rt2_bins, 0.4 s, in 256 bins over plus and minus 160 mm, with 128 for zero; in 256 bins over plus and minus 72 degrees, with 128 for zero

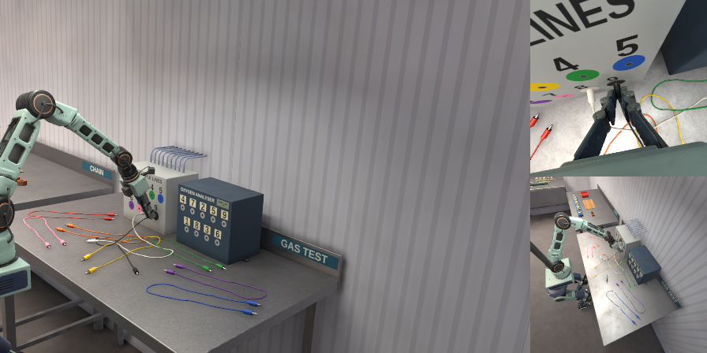R 647 68 87, 48 1 -88, 1 -100 0, 12. Base. Camera -485 -1447 741, 75 62 -24, 65 -76 8

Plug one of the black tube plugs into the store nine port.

0 142 128 127 128 128 128 254 128 128 128
